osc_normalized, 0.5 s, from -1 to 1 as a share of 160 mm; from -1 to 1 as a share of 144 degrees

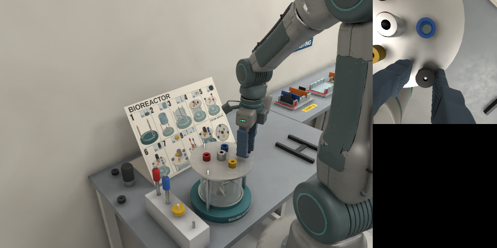R 346 -126 184, 0 0 -100, 30 -95 0, 36. Base. Camera -100 491 698, 67 -56 -49, -66 -75 -4

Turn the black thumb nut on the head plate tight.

[0.074, 0.065, 0.005, 0.002, -0.001, 0.435, 0.19, 0.000, 0.000, 0.000]
